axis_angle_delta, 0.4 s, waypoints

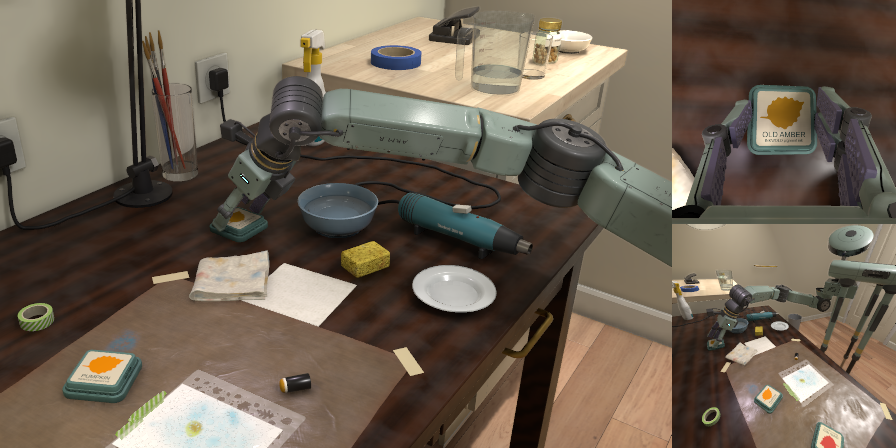R 599 704 34, 41 41 -81, 80 -60 11, 62. Camera -403 575 554, 88 -2 -48, -2 -100 1

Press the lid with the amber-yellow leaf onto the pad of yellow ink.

position: 0.1 0.0 0.6; rotation: -0.58 0.75 0.32 1.2; gripper: 4.9
